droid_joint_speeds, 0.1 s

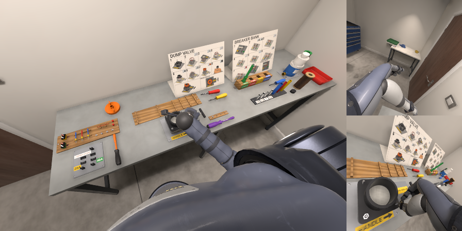R joints -3 17 -23 115 -24 -92 68, 433 -242 974, 4 -4 -100, 70 -71 5, 0, tips 15 37 124, 16 56 126, 6 45 63, -10 43 56, -22 42 51. L joints -2 139 22 138 -97 103 14, 398 404 1463, 74 40 -54, 48 -88 0, 96, tips 15 12 123, 21 -106 124, 4 -106 125, -13 -107 122, -28 -104 102. Torso joints 918. Base. Head -22 57. Camera 115 -26 1615, 50 -21 -84, -38 -92 0

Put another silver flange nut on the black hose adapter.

[-0.02, -0.01, -0.01, -0.11, -0.02, 0.11, 0.05, 1.00, 0.000, 0.000, 0.000, 0.000, 0.000, 0.000, 0.000, 0.000, 0.000, 0.000, 0.000, 0.000, 0.000, 0.000, 0.000, 0.00, 0.00, -0.01, 0.00, -0.01, 0.00, 0.00, 0.00, 0.000, 0.000, 0.000, 0.000, 0.000, 0.000, 0.000, 0.000, 0.000, 0.000, 0.000, 0.000, 0.000, 0.000, 0.000, 0.000, 0.000, 0.000, 0.00, 0.00, 0.00]
